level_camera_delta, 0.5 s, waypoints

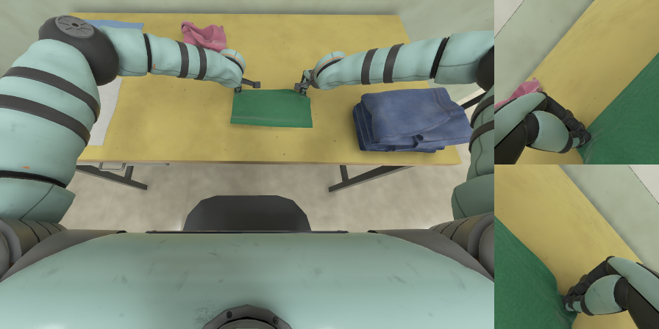R 213 512 471, 0 100 1, 1 -1 100, 0, tips 11 38 105, 18 39 104, 3 43 106. L -33 512 478, 0 100 0, -1 0 -100, 0, tips 10 -41 103, 18 -38 104, 3 -41 105. Base. Head 0 63. Camera 1325, 0 95 32, 100 0 0

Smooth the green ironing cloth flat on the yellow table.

R501502507500500500556t502462497i500529501m500527498 L500500508500500500549t503535501i500469502m501472500 B500500500 E500499
